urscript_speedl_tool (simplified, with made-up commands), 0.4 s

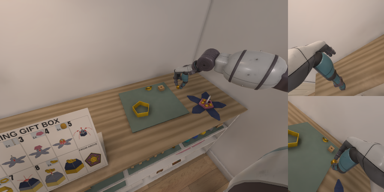R 231 499 624, 0 100 1, -53 0 85, 7, tips 22 38 153, 24 76 155, 9 56 78. L -585 267 322, 0 100 0, 41 0 -91, 119, tips 22 14 152, 30 -130 154, 6 -130 154. Base. Head -24 44. Camera 1464, 0 69 72, 100 0 0

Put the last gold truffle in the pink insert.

right: speedl(in_tool([-0.207, -0.166, 0.000, 0.00, 0.00, 0.00]), a=5)
right: rq_move(255)
right: set_thumb([0.000, 0.000, 0.000])
right: set_index([0.000, 0.000, 0.000])
right: set_middle([0.000, 0.000, 0.000])
left: speedl(in_tool([0.000, 0.000, 0.000, 0.00, 0.00, 0.00]), a=5)
left: rq_move(0)
left: set_thumb([0.000, 0.000, 0.000])
left: set_index([0.000, 0.000, 0.000])
left: set_middle([0.000, 0.000, 0.000])
set_base([0.000, 0.000, 0.000])
set_head([0.00, 0.00])
